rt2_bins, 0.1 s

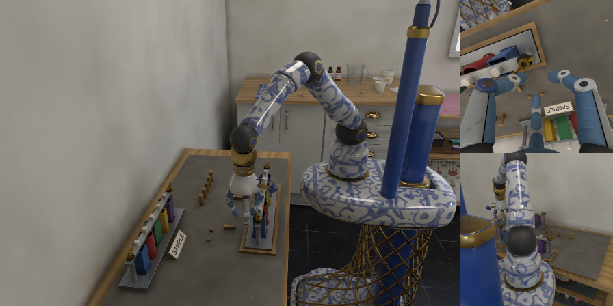R 401 377 1022, 0 1 -100, 74 67 1, 41, tips 0 -26 146, 26 15 147, -26 15 147. Base. Camera 271 1263 1681, 17 -88 -45, -98 -17 -4

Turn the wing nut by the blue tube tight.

0 120 127 128 128 128 128 178 128 128 128 128 128 128 128 128 128 128 128 128
